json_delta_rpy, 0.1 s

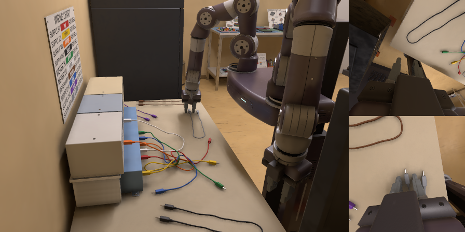R 242 -380 816, -2 -32 -95, -100 8 -1, 30. L 200 445 957, -10 -18 -98, 41 -90 12, 32. Base. Camera 551 933 1415, -15 -89 -43, -99 16 1

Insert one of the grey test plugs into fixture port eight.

{"right": {"grip": 0.00}}
